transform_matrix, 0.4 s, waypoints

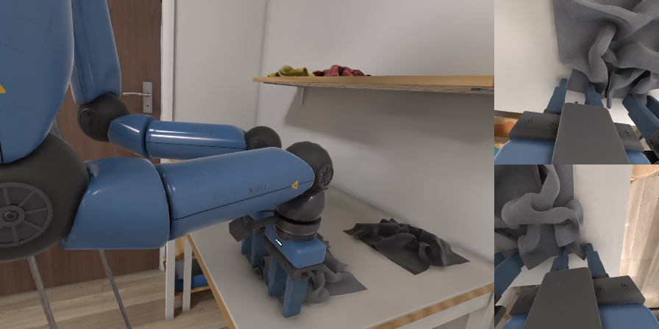R 381 -135 13, 1 4 -100, 1 -100 -4, 36. L 390 -3 13, 1 -3 -100, 0 -100 3, 38. Base. Camera 134 -460 336, 43 87 -25, 90 -42 8
right matrix: 1.000 0.006 0.006 0.381 0.006 -0.999 0.042 -0.135 0.007 -0.042 -0.999 0.013; gripper: 0.036
left matrix: 1.000 0.001 0.009 0.390 0.001 -1.000 -0.028 -0.003 0.009 0.028 -1.000 0.013; gripper: 0.038
base: 0.000 0.000 0.000

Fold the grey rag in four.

right matrix: 1.000 0.006 0.004 0.381 0.006 -0.999 0.034 -0.136 0.004 -0.034 -0.999 0.011; gripper: 0.028
left matrix: 1.000 0.001 0.004 0.390 0.001 -1.000 -0.020 -0.002 0.004 0.020 -1.000 0.009; gripper: 0.032
